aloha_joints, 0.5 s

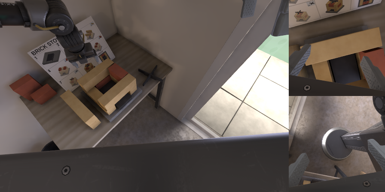R joints 165 7 -139 112 -72 82 -105, 320 -214 1363, -41 -20 -89, -90 25 35, 110. L joints 99 27 -118 93 -63 -11 -7, 612 250 973, 29 9 -95, 30 -95 0, 93. Torso joints 819. Base. Camera 115 -5 1496, 47 -4 -88, -8 -100 0
[1.721, 0.464, -2.064, 1.627, -1.105, -0.200, -0.114, 0.84, 2.877, 0.128, -2.420, 1.960, -1.261, 1.423, -1.834, 1.00, 0.819, 0.000, 0.000, 0.000]

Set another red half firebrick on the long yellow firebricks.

[1.870, 0.824, -2.137, 1.734, -0.968, -0.092, -0.773, 0.84, 2.872, 0.136, -2.413, 1.966, -1.258, 1.416, -1.821, 1.00, 0.820, 0.000, 0.000, 0.000]
